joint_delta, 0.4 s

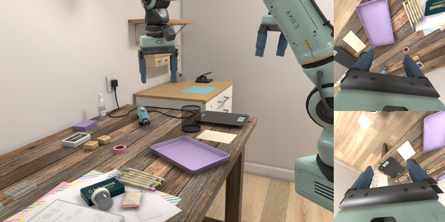R joints -31 22 18 83 -28 80 41, 332 46 316, 10 7 -99, -18 98 5, 94. L joints 26 5 -3 81 -9 73 -35, 313 461 264, 8 -3 -100, 7 100 -2, 83. Torso joints 286. Camera -470 685 387, 92 -29 -27, -31 -95 -3

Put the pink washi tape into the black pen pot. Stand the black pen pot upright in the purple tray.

R534584510540433269378500 L594588483486637373276493
